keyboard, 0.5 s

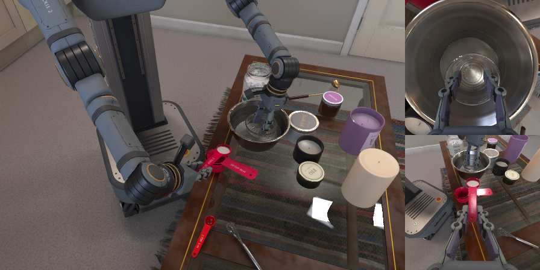R -4 637 490, 47 62 63, 80 1 -60, 16. L 198 750 770, -21 98 -5, -22 0 98, 49. Camera 1249, 0 72 69, 100 0 0

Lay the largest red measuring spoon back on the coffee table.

R> x9 L> r29
